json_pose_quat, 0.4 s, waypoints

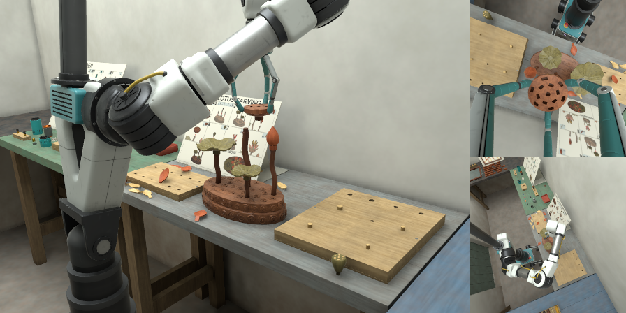R 509 -56 305, 0 0 -100, 12 99 0, 80, tips 0 -46 199, 40 24 199, -41 24 199. Base. Camera -327 -885 543, 63 71 -31, 74 -67 -4
{"arm": {"position": [0.509, -0.056, 0.305], "rotation": [0.001, -0.058, -0.998, 0.002], "gripper": 0.080, "thumb": [0.000, -0.046, 0.199], "index": [0.040, 0.024, 0.199], "middle": [-0.041, 0.024, 0.199]}, "base": [0.000, 0.000, 0.000]}

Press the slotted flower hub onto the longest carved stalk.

{"arm": {"position": [0.492, -0.016, 0.288], "rotation": [0.002, -0.058, -0.998, -0.001], "gripper": 0.065, "thumb": [0.000, -0.028, 0.197], "index": [0.014, 0.009, 0.194], "middle": [-0.016, 0.009, 0.194]}}
